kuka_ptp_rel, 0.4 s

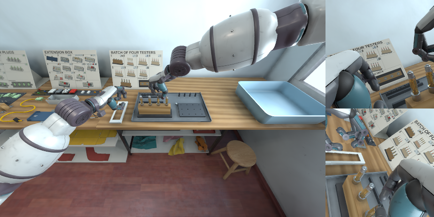R joints 146 31 -124 110 78 -34 42, 721 27 154, 0 -1 -100, 71 70 0, 5, tips 24 40 134, 26 76 136, 9 54 92. L joints 42 51 -14 128 33 -45 43, 703 217 134, 45 -39 -80, -85 7 -51, 10, tips 24 -36 133, 26 -80 135, 9 -54 93. Torso joints 391. Base. Head 0 45. Camera 232 0 544, 71 0 -71, 0 -100 0

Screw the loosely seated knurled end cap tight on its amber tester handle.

R: PTP_REL {A1 -11.27, A2 3.97, A3 13.97, A4 -6.20, A5 21.21, A6 -7.13, A7 -44.24}
L: PTP_REL {A1 0.09, A2 0.06, A3 0.05, A4 0.03, A5 0.10, A6 -0.04, A7 0.02}
L: GRIP(10.7)
SET_torso({t1 -1.0})
